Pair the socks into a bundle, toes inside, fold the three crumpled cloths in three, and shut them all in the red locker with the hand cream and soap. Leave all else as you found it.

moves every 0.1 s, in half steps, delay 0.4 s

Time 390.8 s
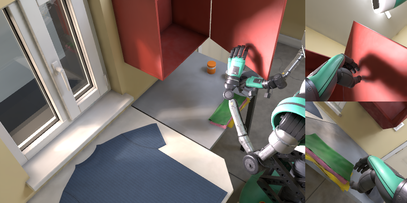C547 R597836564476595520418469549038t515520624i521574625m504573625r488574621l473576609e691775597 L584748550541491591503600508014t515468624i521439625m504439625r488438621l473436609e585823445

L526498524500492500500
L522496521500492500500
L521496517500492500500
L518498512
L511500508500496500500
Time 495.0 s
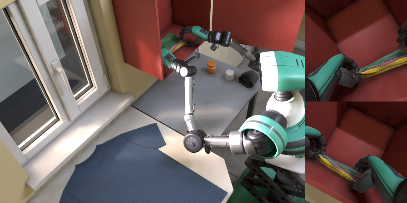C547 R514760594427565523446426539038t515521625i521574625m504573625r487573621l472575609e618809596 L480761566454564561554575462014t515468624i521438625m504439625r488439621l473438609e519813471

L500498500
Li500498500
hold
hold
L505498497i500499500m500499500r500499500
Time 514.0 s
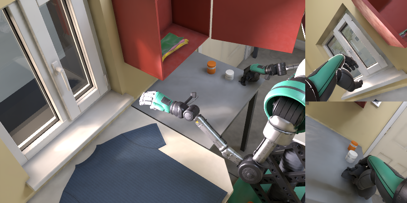C547 R608844601464592513435465567013t516537623i521564625m504566625r487563622l472563609e716775556 L467768494432565535557576470039t515480624i521426625m504426625r488426621l473423609e570793419

R487474485503506505500t500505499i499494499m500497499
R479472482505506507500t500505499i499495499
R472472478506508509500t500504499
R466470475506508509500t500504499i500496499r500497500l500499500
R464472474506508509500t500502499i500497499m500498499
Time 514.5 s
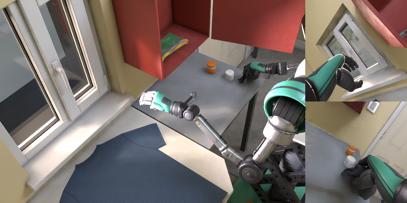C547 R606837599461590517438460568014t516536623i521564625m504566625r488563622l472562609e717775553 L467768494432565535557576470039t515480624i521426625m504426625r488426621l473423609e570793419

R466476475506508509500t500501500
R470480478505508507500t500501500i500498500m500499500r500498499
R475482481503508507500e479522473
R481486484503506505500
R489492492
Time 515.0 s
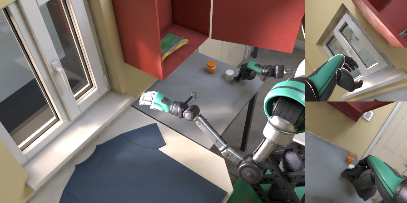C547 R597829593455586525447452570016t515534624i521564625m504565625r487561622l472561609e714783544 L467768494432565535557576470039t515480624i521426625m504426625r488426621l473423609e570793419

R496498497
Rt500502500
hold
Rr500498500
R500500500l500499500
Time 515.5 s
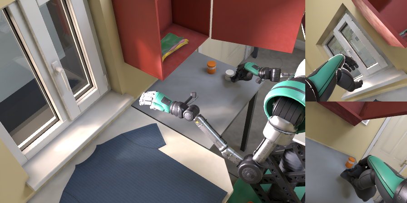C547 R592826590453583530453448571017t516532624i521564626m503566626r487560622l472561609e709789537 L467768494432565535557576470039t515480624i521426625m504426625r488426621l473423609e570793419

R500502500
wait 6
B500500501
B498501508
B496501521
B493501536
L503498496502500500500 B491502550
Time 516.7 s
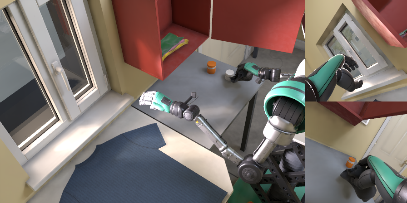C547 R592826590453583530453448571018t516532625i521564626m503565625r487559622l472560609e709789537 L467768494432565535557576470039t515480624i521426625m504426625r488426621l473423609e570793419

B489502561
B488502567
B487502570
B488502569
B489502563
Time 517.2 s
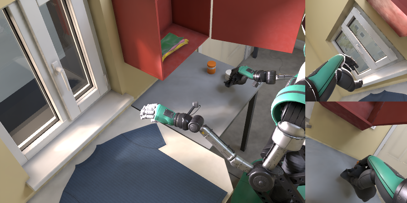C547 R580826580450583523444448565018t516532625i521564626m503565625r487559622l472560609e704789542 L468768470428564526561576478040t515480624i521426625m504426625r488426621l473423609e578793410

R500500502 B490502553
B493501540
B496500525
hold
hold
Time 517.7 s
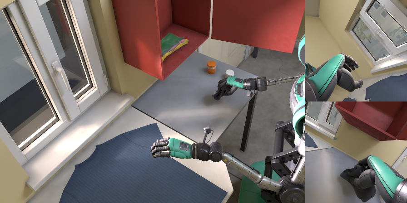C547 R562826558446583511430448549018t516532625i521564626m503565625r487559622l472560609e690789551 L480768424424564508564577493040t515480624i521426625m504426625r488426621l473423609e602793392

hold
hold
hold
hold
hold
